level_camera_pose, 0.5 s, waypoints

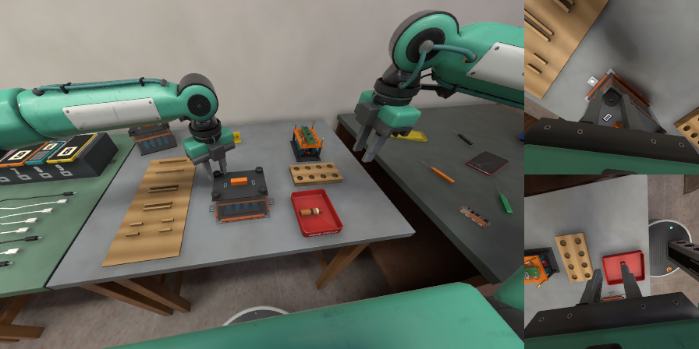R 240 253 332, 0 100 0, 15 0 -99, 31. L -127 342 352, -1 100 1, 78 0 63, 30. Base. Head -8 45. Camera 457, 0 71 71, 100 0 0
R560563333500600500515500401031 L468586338499600501578500563030 B500500500 E500500

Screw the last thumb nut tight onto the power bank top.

R560563333500600500514500401031 L468585338499600501514499599000 E501500
